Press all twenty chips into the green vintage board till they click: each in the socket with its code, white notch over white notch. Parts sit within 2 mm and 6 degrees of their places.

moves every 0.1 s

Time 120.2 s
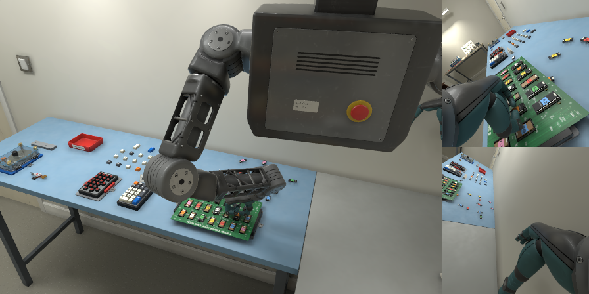C531 R672622484500600500440500580096t515488623i521606624m504606625r487607622e691504412 L517691454501600500593499464001t517465606i519443608m507456574r490460566e473607396

L500507500t500499499i500503498
L499510500t500497500i500501500
L500511500t500496500
L501512500t501498500i500500502
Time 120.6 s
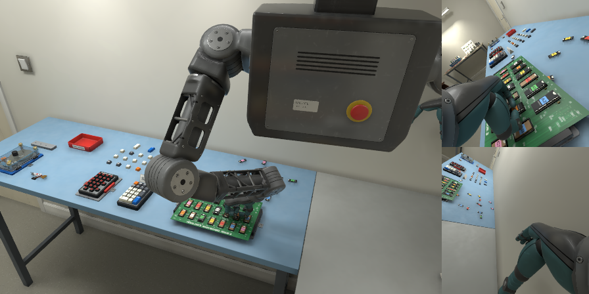C531 R672622484500600500440500580096t515488623i521606624m504606625r487607622e691504412 L517693454500600500594500465000t517466606i519444605m507456574r490460566e473608396

L501512500500501500500t501494498i500504500m500500498r500500498
Lt501490496i501507499m500500497r500500497
Lt501490496i501508499m500500497
Lm500500497r500500497
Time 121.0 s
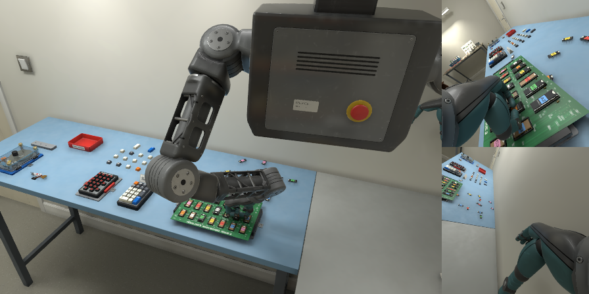C531 R672622484500600500440500580096t515488623i521606624m504606625r487607622e691504412 L517693454500600501594500465000t517465605i519446603m507456571r490460563e473608396

L500508500i501506500
L500498500t502495498i500502501m500500499r500500499
L501487501499502499500t501502501i499493504m499500502r500500503
L506480509497506495500t500509503i497486504m500501504r500500505
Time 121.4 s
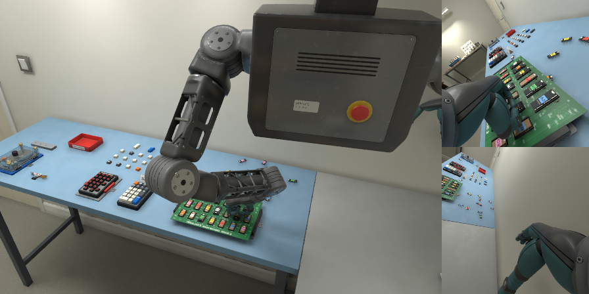C531 R673622484500600500440500580096t515488623i521606624m504606625r487607622e691504412 L518691454501600500593499464000t518462604i519447605m507456570r490460562e473607395

L514481517495511491500t500511504i498487503m500501504
L528487530492519487500t500507502m500500502e488511523
L539492541490527485500t500502499m500500502e492521537
L544495547490531487500e501527544
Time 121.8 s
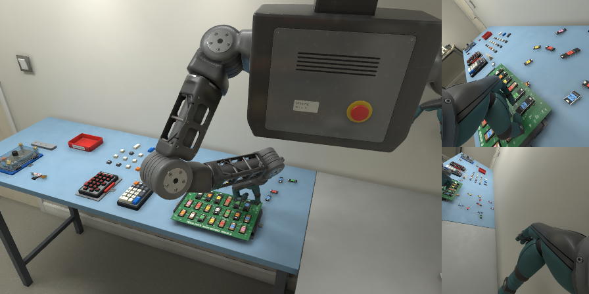C531 R672622484500600500440500580096t515488623i521606624m504606625r487607622e691504412 L531685468518597485575476438012t518472607i517434608m506457574r490460566e469614409

L546497546492531490500m500500501e511529548
L547499545494531495500e518529551
L547499546497531498500e523526553
L548500545502531500500e525521552
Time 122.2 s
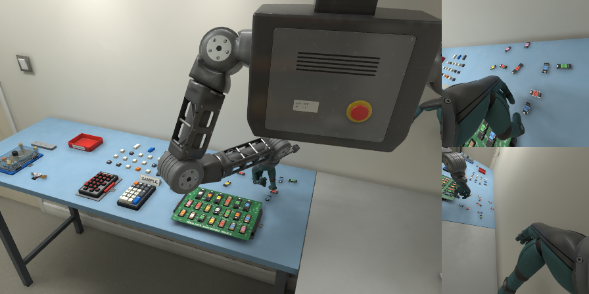C531 R672622484500600500440500580096t515488623i521606624m504606625r487607622e691504412 L548684484515594471543467416012t518472606i517434608m506457575r490460566e476623425

L547502543506531501500e524515550
L547505542511531502500e522510546
L545508542515530501500e519505542
L539510535516525500500e513502532
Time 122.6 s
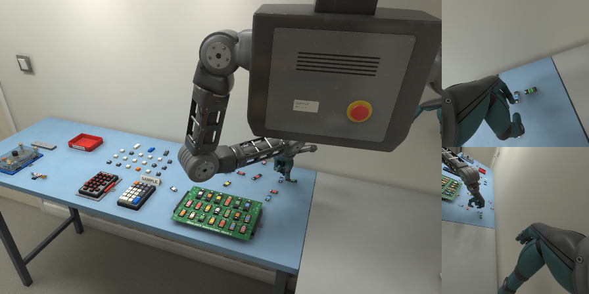C531 R672622484500600500440500580096t515488623i521606624m504606625r487607622e691504412 L568686503501598481502481402012t518472606i517434608m506457575r490460566e485628446

L529511527515520498500
L519509516512513498500
L510507508508507498500
L504504502504503498500
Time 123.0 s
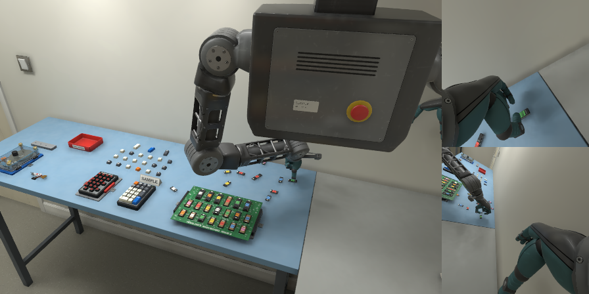C531 R672622484500600500440500580096t515488623i521606624m504606625r487607622e691504412 L577689512500600498481498402012t518472606i517434608m506457575r490460566e488628452

hold
L499500500
L500500500500500500500
hold
hold
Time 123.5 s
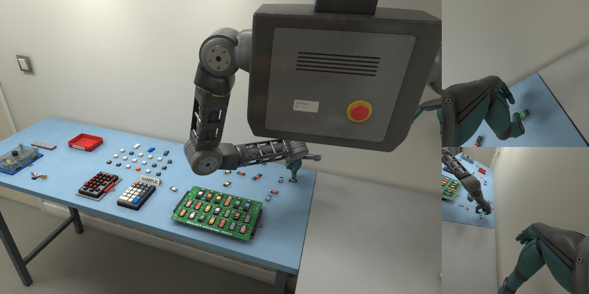C531 R672622484500600500440500580096t515488623i521606624m504606625r487607622e691504412 L577690512501600500479500402012t518472606i517434608m506457575r490460566e487628452

L500510500500501500500
L500520500500502500500
L500521500
L500517500
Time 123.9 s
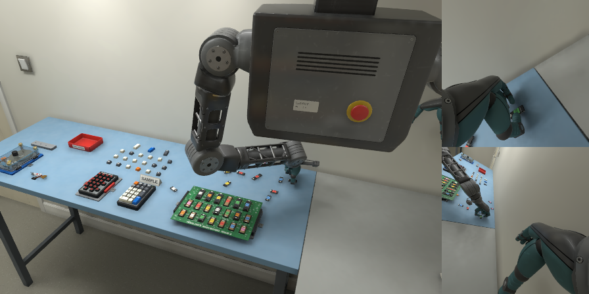C531 R672622484500600500440500580096t515488623i521606624m504606625r487607622e691504412 L577697512501600500478500403012t518472606i517434608m506457575r490460566e488628453

L500511500
L500507500
hold
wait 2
Lt500495500i500504501
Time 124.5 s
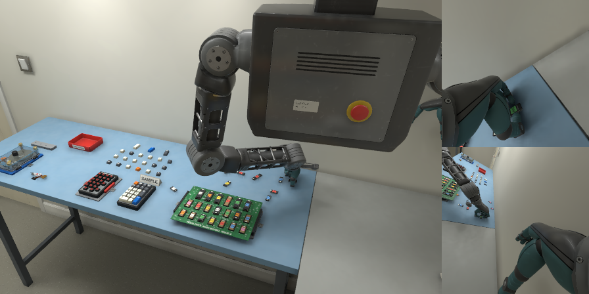C531 R672622484500600500440500580096t515488623i521606624m504606625r487607622e691504412 L577699512501600500478500402012t518472606i518434607m506457575r490460566e489628452

hold
Li501505500
Li501505500
Lt500499500i501504500
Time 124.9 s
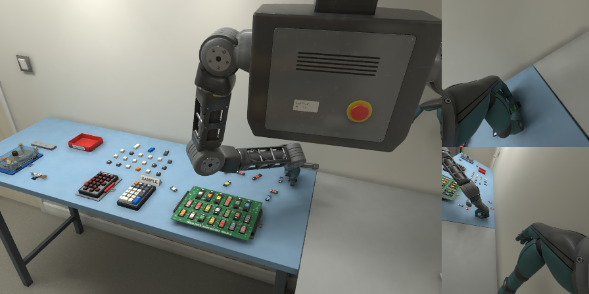C531 R672622484500600500440500580096t515488623i521606624m504606625r487607622e691504412 L577699512501600500478500402005t518467606i518438608m506457575r490460566e489628452

Lt500503500i500501500
Lt500500499i500502499m500500498r500500498
Lm500500497r500500497
L500497500t500497499i500503499m500500497
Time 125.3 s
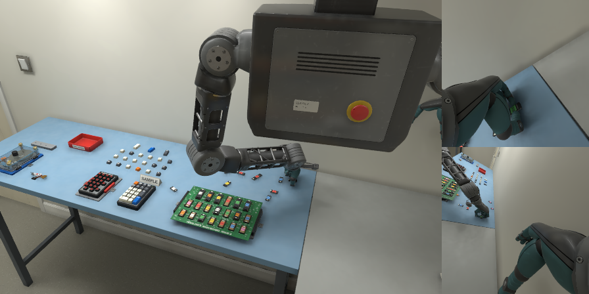C531 R672622484500600500440500580096t515488623i521606624m504606625r487607622e691504412 L577699512501600500478500402005t518468606i518440607m507457573r490460564e489628452

L500490500i500503499m500500497r500500497
L496482497500498500500i500503499m500500497r500500497
L488475491500493500500t500497499m500500497e488498491
L476475482500486500500m500500497r500499498e483498480
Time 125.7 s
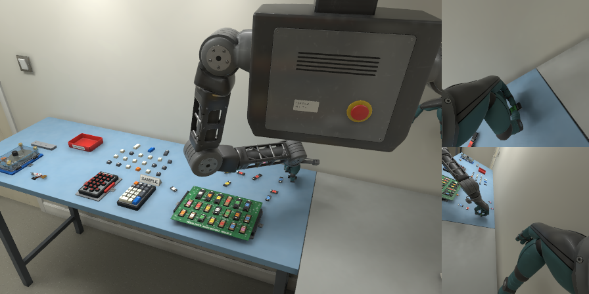C531 R672622484500600500440500580096t515488623i521606624m504606625r487607622e691504412 L575692510501600499482500402004t518467606i518440608m507457569r490460561e486628450

L464480473500479500500i501504499r500499498e481497468
L457488466500474500500m500499498e480495460
L454495463500472500500
L453499464500472501500
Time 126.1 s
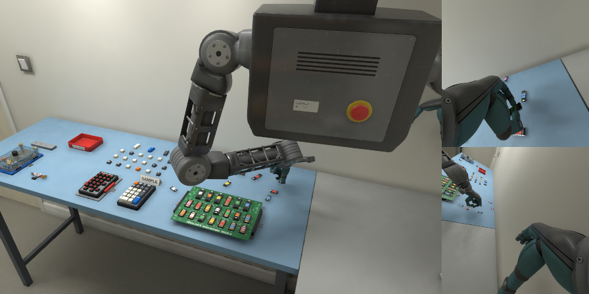C531 R672622484500600500440500580096t515488623i521606624m504606625r487607622e691504412 L556686495502600499522499402004t518467606i519440608m507456566r490459559e477625431

L453501464500472501500
L454501464500472501500
L454501464500472501500e486484465
L454501463500472501500e486483467
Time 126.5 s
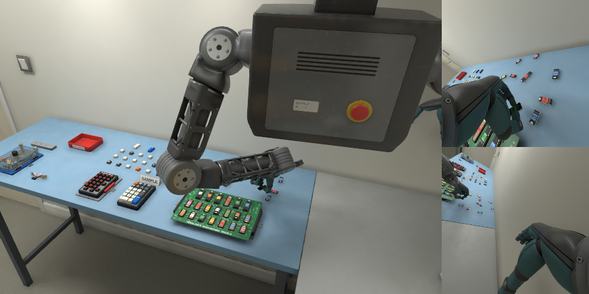C531 R672622484500600500440500580096t515488623i521606624m504606625r487607622e691504412 L539687482501600499554499416004t518467606i519440608m507456566r490459559e472620419

L454501464500472501500e487481467
L455502464500472500500e489479468
L455503464500473500500
L458505467500475501500
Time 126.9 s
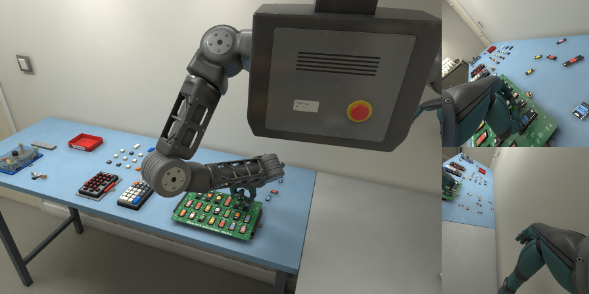C531 R672622484500600500440500580096t515488623i521606624m504606625r487607622e691504412 L519687467502600500583499445004t518467606i519440608m507456566r490459559e467611405

L466506473500479501500
L477505481500485501500
L486504489500491501500
L492503494500496500500
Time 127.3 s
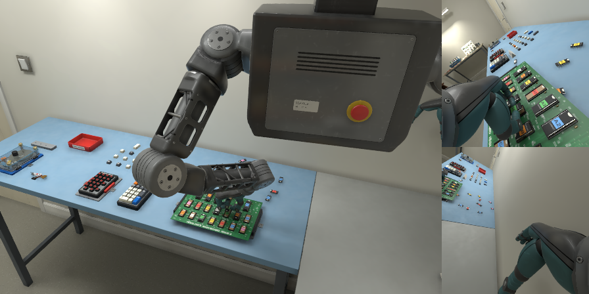C531 R672622484500600500440500580096t515488623i521606624m504606625r487607622e691504412 L508689458500600500594500466004t518467606i519440608m507456566r490459559e466605398

L497501498500499500500
hold
L501500501
hold
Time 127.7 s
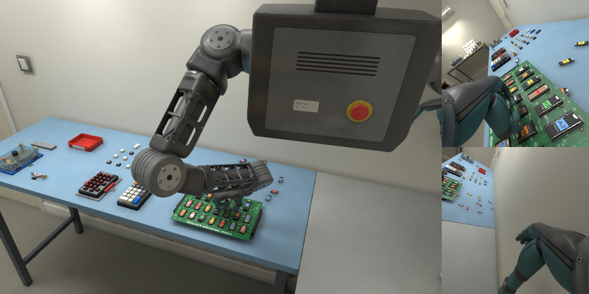C531 R672622484500600500440500580096t515488623i521606624m504606625r487607622e691504412 L508690457501600500594500467004t518467606i519440608m507456566r490459559e466605397

hold
hold
L501504500
L501507501
L501507501
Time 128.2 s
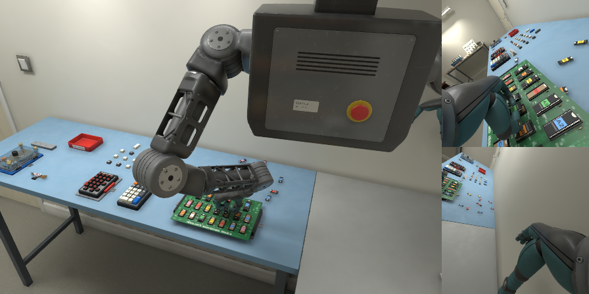C531 R672622484500600500440500580096t515488623i521606624m504606625r487607622e691504412 L508691457500600500594500466004t518467606i519440608m507456566r490459559e466605398

L501505500
L500504500
L500503500
Le498501503
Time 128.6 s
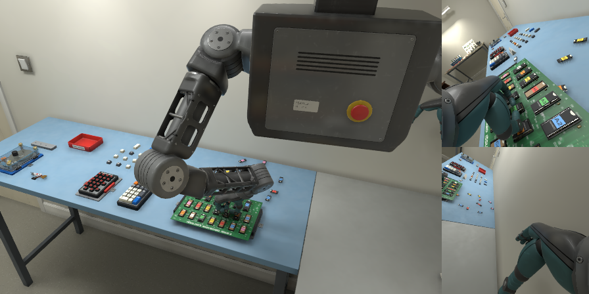C531 R672622484500600500440500580096t515488623i521606624m504606625r487607622e691504412 L508693457500600500594500467004t518467606i519441608m507456566r490459559e467606398

hold
hold
L500500500
hold
hold
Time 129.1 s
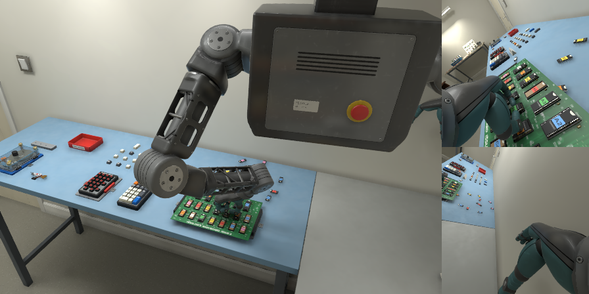C531 R672622484500600500440500580096t515488623i521606624m504606625r487607622e691504412 L508693457500600500594500467004t518467606i519441608m507456566r490459559e466606399

hold
Lt500498499
Lt500499500i500501499
L500501500t500501500i500499500
Lt500503500i500497500
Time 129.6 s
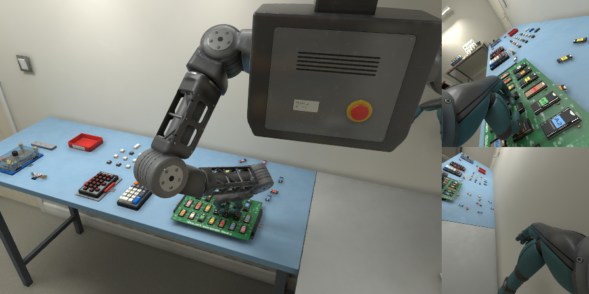C531 R672622484500600500440500580096t515488623i521606624m504606625r487607622e691504412 L508693457500600500594500466005t518468607i518440608m507456566r490459559e466606399

Lt500505501i500495500
hold
Lt500501500
Lt500500499
hold
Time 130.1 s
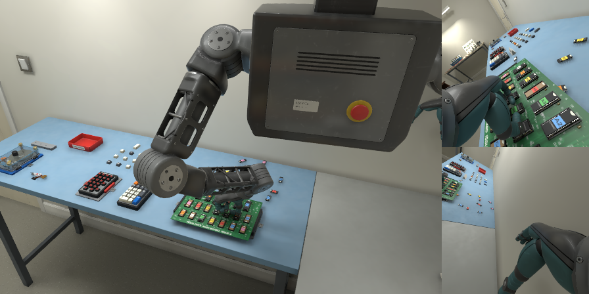C531 R672622484500600500440500580096t515488623i521606624m504606625r487607622e691504412 L508693457501600500594500466010t517471607i518436608m507456566r490459559e466606399

L500497500
L500493500
L500493500i499499500m500500502r500501502
Lm500501505r500501504
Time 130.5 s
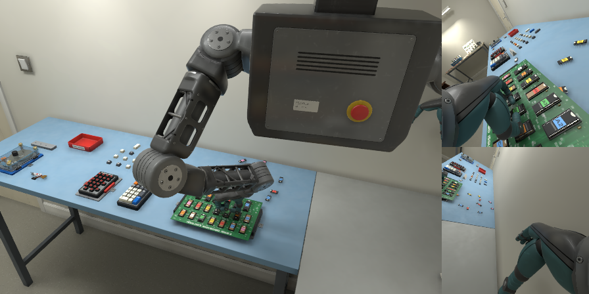C531 R672622484500600500440500580096t515488623i521606624m504606625r487607622e691504412 L508691457500600500594500466011t517471606i518435608m507456567r490459559e466605398

Li499500500m500500506r500501505
Lm500500505r500500504
Lt500497500i500504500m500500504r500500503
Lt500495500i501505500r500500502
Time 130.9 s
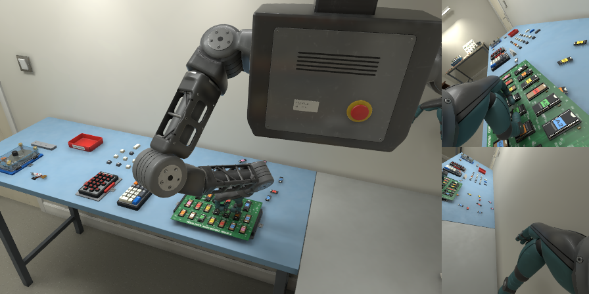C531 R672622484500600500440500580096t515488623i521606624m504606625r487607622e691504412 L508691457500600500594500466010t517471606i518436608m507456573r490460565e466605398

L501500499i501505500
Li501505500
L500501499i500505500
L500502500t500499500
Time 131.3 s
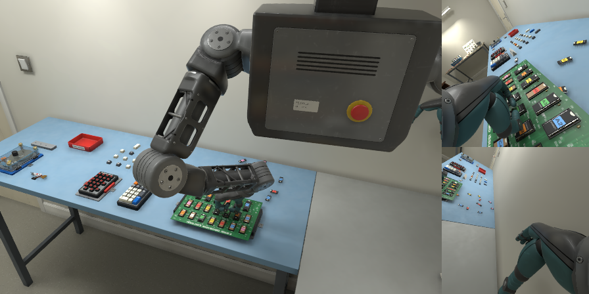C531 R672622484500600500440500580096t515488623i521606624m504606625r487607622e691504412 L508691457500600500594500466002t517466606i519442608m507457575r490460566e466605398

L500503500t500498500
L500506500t500497500
L500509500t500498500
L500511500t500498499i500503499m500500499
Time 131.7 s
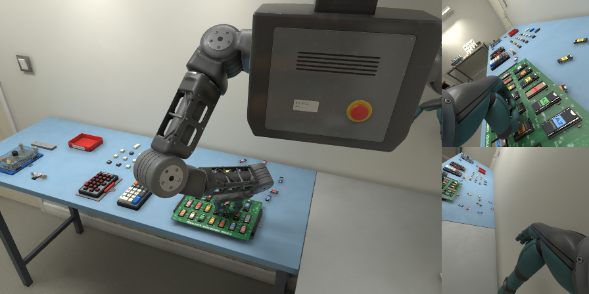C531 R672622484500600500440500580096t515488623i521606624m504606625r487607622e691504412 L508692457500600500594500467000t517465607i519444607m507457575r490460566e467606398

L501512500t501494497i501507498m500500497r500500497
L501511500t501489495i501510497
L501511500m500500497r500500497
Lm500500497r500500497
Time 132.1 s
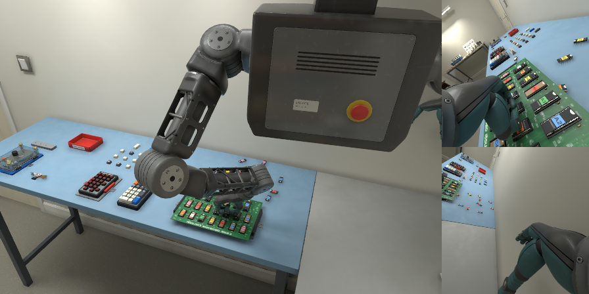C531 R672622484500600500440500580096t515488623i521606624m504606625r487607622e691504412 L508693457500600501594500467000t517465605i520448603m507457571r490460563e467606398

Lm500500497
L500509500t502490496r500500497
L500500500t502493497i500501501r500500499
L499488501499501500500t501501501i498491505m499500502r500500503
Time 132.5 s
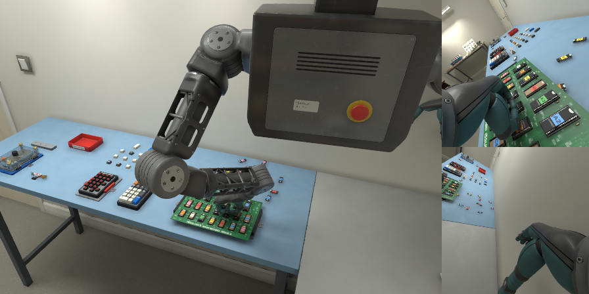C531 R672622484500600500440500580096t515488623i521606624m504606625r487607622e691504412 L509693457501600501594500467000t517463605i520451603m507457568r490460560e467606398

L499482509499504499500t500508502i497484505m499500505r500500506
L499482520498508497500t500510503i498485504m500500505e484498512
L500488538497515496500t500508502i499491501m500500502e480504525
L500494554497521495500t500503500m500500502e478509536
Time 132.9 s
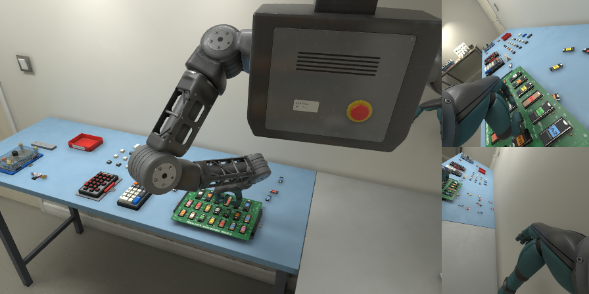C531 R672622484500600500440500580096t515488623i521606624m504606625r487607622e691504412 L509687465504600498589495456011t517471607i518435608m506457573r490460566e461606403

L501498563497525495500m500500501e479510542
L501499565498526497500e482509546
L501499564499525499500e485507547
L501500563501525500500e487505546
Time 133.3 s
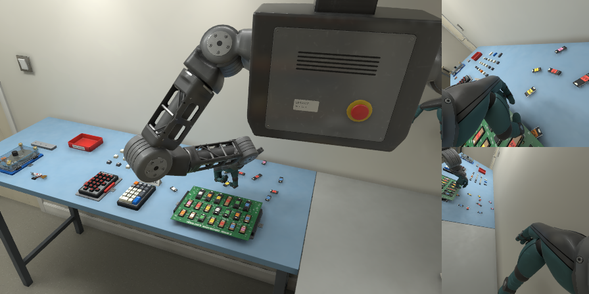C531 R672622484500600500440500580096t515488623i521606624m504606625r487607622e691504412 L509686495506600492564490424012t517472606i518434608m506457574r490460566e452611426

L501503562502525501500e489504545
L502506561504525501500e492502544
L502507554505522501500
L501507543505518502500
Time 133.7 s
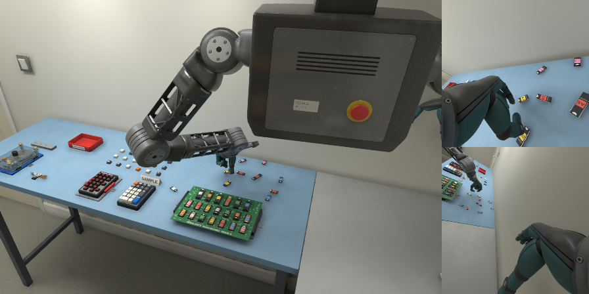C531 R672622485500600500440500580096t515488623i521606624m504606625r487607622e691504412 L509688517502600496537495407012t517472606i518434608m506457574r490460566e450611439

L501507528504512501500
L501505516503507500500
L500503507
hold
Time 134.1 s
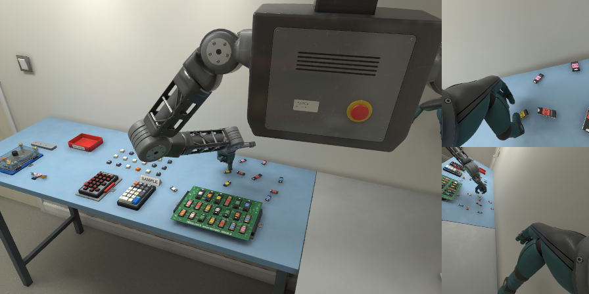C531 R672622484500600500440500580096t515488623i521606624m504606625r487607622e691504412 L509690526501600500525499403012t517472606i518434608m506457574r490460566e450611444

L500501500500500500500
hold
hold
L500510499
L500519499
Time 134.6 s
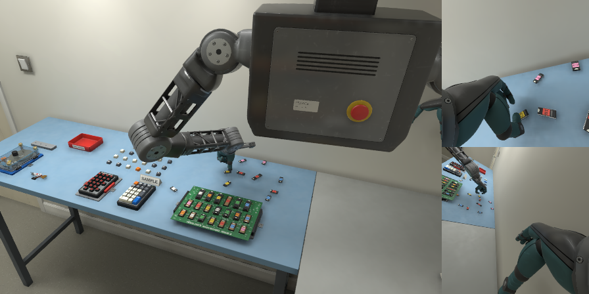C531 R672622484500600500440500580096t515488623i521606624m504606625r487607622e691504412 L509692526501600500525499403012t517472606i518434608m506457574r490460566e451612444

L501521499
L500517500
L500511501
L500506500
